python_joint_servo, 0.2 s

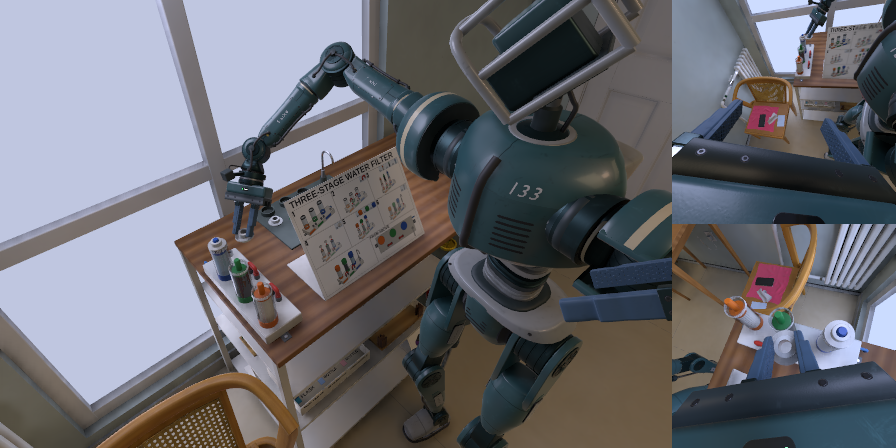R joints -22 108 -13 95 -23 32 -78, 450 -453 221, 48 42 -77, 65 -76 -1, 28. L joints 90 101 -36 130 -36 77 -40, 261 248 564, 42 -68 -60, -90 -22 -38, 110. Torso joints 499. Base. Camera 602 356 882, -36 -68 -64, -87 50 -4
right.servo_j([-0.387, 1.881, -0.219, 1.654, -0.394, 0.566, -1.358])
right.gripper.move(0.028)
left.servo_j([1.575, 1.770, -0.622, 2.264, -0.628, 1.341, -0.702])
left.gripper.move(0.110)
torso.move(0.499)
base.move(0.000, 0.000, 0.000)

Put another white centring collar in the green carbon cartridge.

right.servo_j([-0.432, 1.876, -0.176, 1.681, -0.407, 0.532, -1.349])
right.gripper.move(0.020)
